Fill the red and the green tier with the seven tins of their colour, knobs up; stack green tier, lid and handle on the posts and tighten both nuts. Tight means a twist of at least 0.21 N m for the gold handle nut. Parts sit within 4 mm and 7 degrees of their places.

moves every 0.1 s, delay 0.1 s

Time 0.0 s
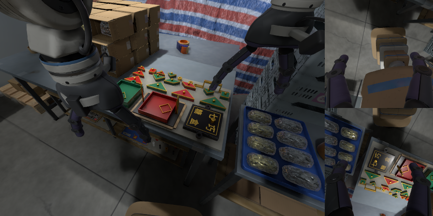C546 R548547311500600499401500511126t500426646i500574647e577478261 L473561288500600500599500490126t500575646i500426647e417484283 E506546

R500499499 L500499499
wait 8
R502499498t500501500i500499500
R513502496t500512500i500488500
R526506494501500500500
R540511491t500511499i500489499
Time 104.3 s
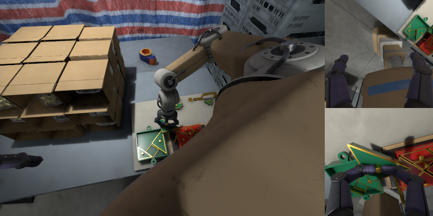C556 R503657326500600500600500496008t500487629i500511630e541562353 L434558249500600500567500574126t500575646i500426647e402487204 E452556

R459506482500466500500e456505486
R476511489500479501500e474506488
R490508495500491501500
hold
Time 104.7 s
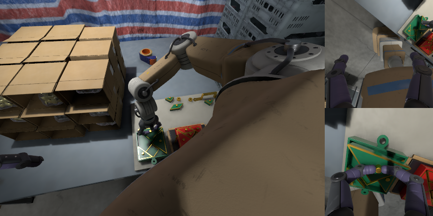C556 R485660318501600499588500547008t500487629i500511630e521564348 L434558249500600500567500574126t500575646i500426647e403487205 E452556

hold
hold
hold
R501500499500499500500
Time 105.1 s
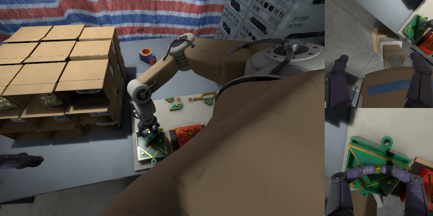C556 R484661318500600499587500548008t500487629i500511630e520565348 L434558249500600500567500574126t500575646i500426647e403487204 E452556

R501502500500498500500
R500503500
R500503499
R501503499
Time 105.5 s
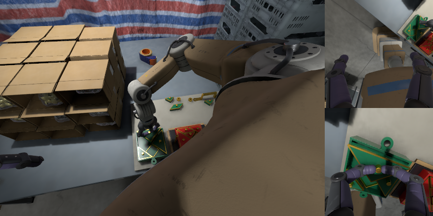C556 R484662318500600499587500550008t500487629i500511630e520565347 L434558249500600500567500574126t500575646i500426647e403487205 E452556

R501504499
R501504500
R502503501
R502503501
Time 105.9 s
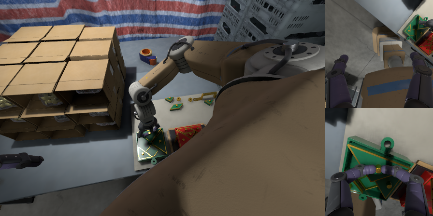C556 R484665319500600499587500550008t500487629i500511630e520567347 L434558249500600500567500574126t500575646i500426647e403487205 E452556

R501504500
R500504499
R501504499
R501504499
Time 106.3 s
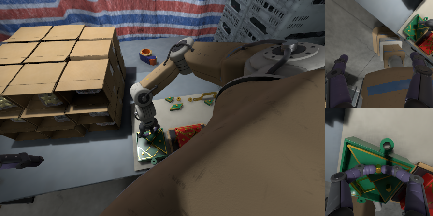C556 R484667319500600499587500550008t500487629i500511630e520568346 L434558249500600500567500574126t500575646i500426647e403487205 E452556

R501504499
hold
hold
hold
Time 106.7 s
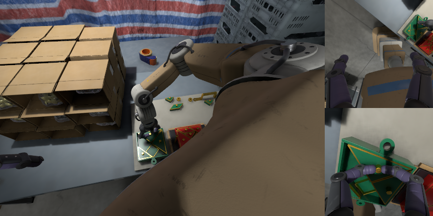C556 R484669319500600499587500550008t500487629i500511630e520569346 L434558249500600500567500574126t500575646i500426647e403487204 E452556

R500499499t500503499i500494497
Rt500501500i500499500
Rt500498500i500502500
Rt500496500i500504500
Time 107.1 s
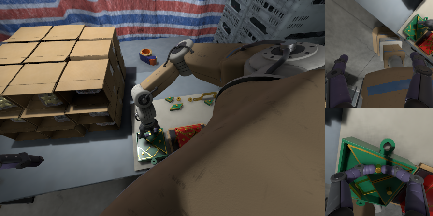C556 R484669319500600499587500550009t500486630i500512630e520569346 L434558249500600500567500574126t500575646i500426647e403487205 E452556

Rt500494500i500506500
Rt500495500i500506500
hold
Rt500499500
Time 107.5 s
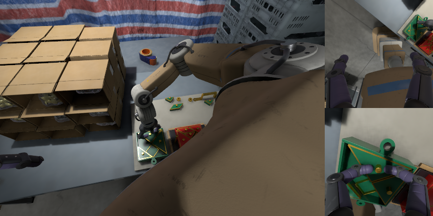C556 R484669319500600499587500550020t500480630i500518630e520569346 L434558249500600500567500574126t500575646i500426647e403487205 E452556

hold
hold
R501495500
R502486502500501500500
R507481508501504500500
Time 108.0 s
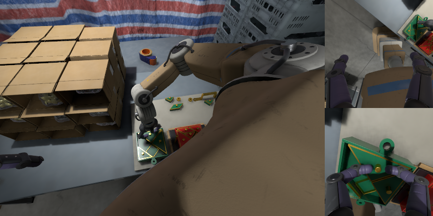C556 R484668319500600499587500550022t500480630i500519630e521569346 L434558249500600500567500574126t500575646i500426647e403487205 E452556

R517485520501509500500
R527491533500515500500
R535495542499518500500
R539498547500520500500
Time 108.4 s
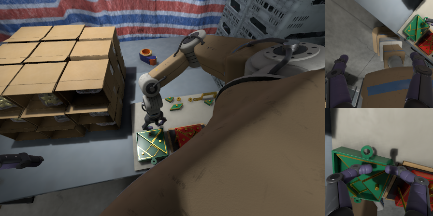C556 R491663327500600500592500539023t500480630i500519630e530564351 L434558249500600500567500574126t500575646i500426647e403487205 E452556

R539499548500520500500
R539499548500520500500
R539498548500520500500
R538499547501520500500
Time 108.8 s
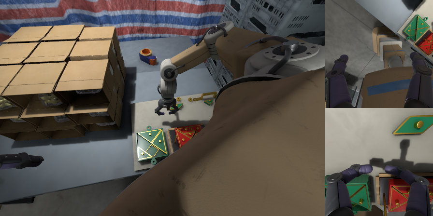C556 R507663347500600499599500511023t500480630i500519630e549559354 L434558249500600500567500574126t500575646i500426647e402487204 E452556

R536501544501519500500
R531504537500516500500
R519511522500510500500
R509513510501505500500
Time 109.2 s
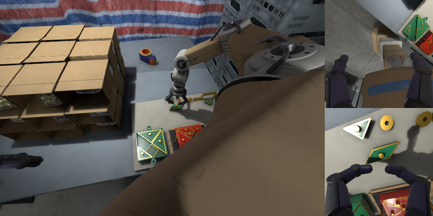C556 R523665367500600499598500481023t500480630i500519630e560556354 L433558249500600500567500574126t500575646i500426647e402487204 E452556

R503508502
hold
hold
hold
